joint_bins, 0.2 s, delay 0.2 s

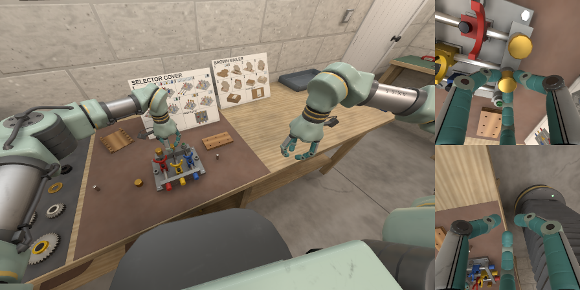R joints 108 71 -98 126 -118 115 45, 371 -344 991, 0 0 -100, -88 47 0, 24, tips 0 -20 147, 17 10 147, -17 10 147. L joints 91 18 -97 72 -118 100 82, 586 92 896, -1 0 -100, 53 85 0, 22, tips 0 18 146, 16 -9 146, -18 -9 146. Torso joints 340. Base. Head -12 46. Camera 105 -18 1375, 67 -15 -72, -21 -98 0

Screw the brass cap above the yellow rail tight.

128 128 128 128 128 128 128 43 128 128 128 128 128 128 128 128 128 132 127 120 129 136 121 45 14 128 128 128 128 128 128 128 128 128 128 128 128 128 128 128
